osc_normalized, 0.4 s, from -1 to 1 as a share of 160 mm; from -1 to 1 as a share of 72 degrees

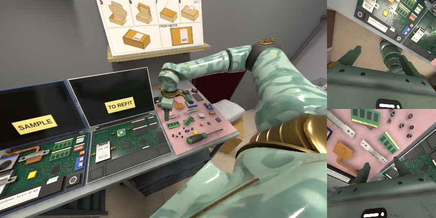R 437 -286 65, 0 0 -100, -66 76 0, 68. L 401 283 272, 0 0 -100, 0 -100 0, 110. Base. Head -36 46. Camera 149 -48 480, 56 -41 -72, -59 -81 0

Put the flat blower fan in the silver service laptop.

[0.039, -0.607, 0.003, 0.001, 0.003, -0.507, -0.23, 0.000, 0.000, 0.000, 0.000, 0.000, 0.000, -1.00, 0.000, 0.000, 0.000, 0.000, 0.000]
